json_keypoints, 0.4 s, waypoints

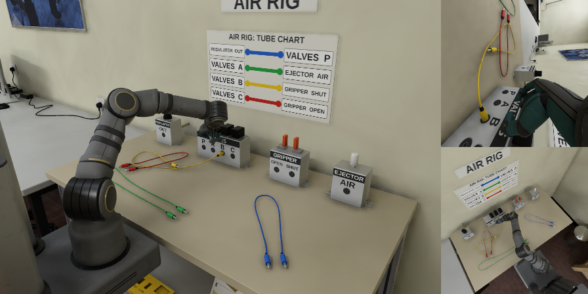R 628 83 112, 61 2 -79, -3 100 0, 16, tips 14 20 90, 14 59 91, 5 37 62. Base. Camera -294 -699 602, 71 58 -40, 62 -78 -3
{"arm": {"points": [554.7, 81.3, 206.7, 628.5, 65.4, 111.8, 627.5, 100.9, 111.7], "thumb": [14.1, 19.9, 90.3], "index": [14.0, 59.2, 91.0], "middle": [5.5, 36.9, 62.2]}, "base": [0.0, 0.0, 0.000]}

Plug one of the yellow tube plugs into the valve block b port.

{"arm": {"points": [573.0, 126.5, 191.2, 656.3, 84.7, 113.5, 663.5, 119.6, 110.7], "thumb": [13.9, 19.3, 90.4], "index": [14.0, 60.0, 91.0], "middle": [5.5, 36.9, 61.4]}}
